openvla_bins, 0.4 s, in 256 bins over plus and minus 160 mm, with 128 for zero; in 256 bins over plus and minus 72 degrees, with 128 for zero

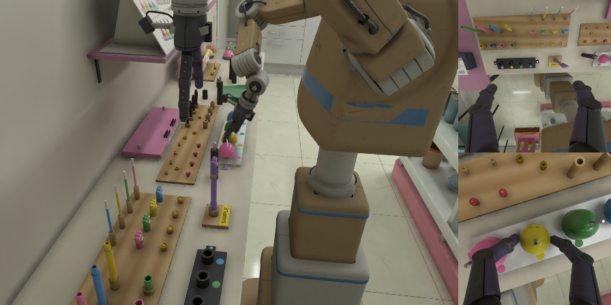R 4 -57 1309, -36 70 62, 44 -46 77, 50, tips 0 -33 146, 0 34 147. L -68 -104 683, -3 85 52, 10 -51 85, 126, tips 0 75 146, 0 -74 147. Base. Camera 677, 3 -85 -52

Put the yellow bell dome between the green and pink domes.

127 127 128 117 146 117 129 128 122 128 128 133 128 128 128 128 128 128 128 255 128 128 128 128 128 128 128 128 128
